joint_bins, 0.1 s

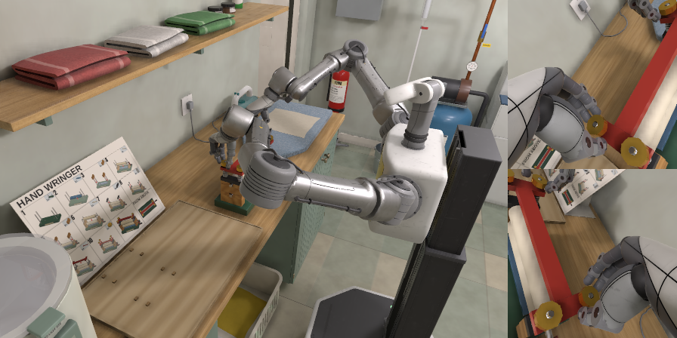R joints 112 72 -99 123 86 -47 44, 614 -148 1059, 0 -2 -100, 82 58 -2, 31, tips 15 27 134, 26 75 136, 7 75 135, -11 44 68. L joints 104 65 -88 118 84 -53 47, 634 105 1059, -1 1 -100, -82 57 2, 31, tips 15 -27 134, 25 -75 135, 7 -75 136, -11 -43 71. Torso joints 625. Base. Camera 164 1111 1747, 28 -79 -54, -93 -35 3

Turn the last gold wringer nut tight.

109 125 156 113 160 114 68 76 128 128 128 128 128 128 128 128 128 128 128 128 133 122 123 132 116 108 173 76 128 128 128 128 128 128 128 128 128 128 128 128 128 128 128 128
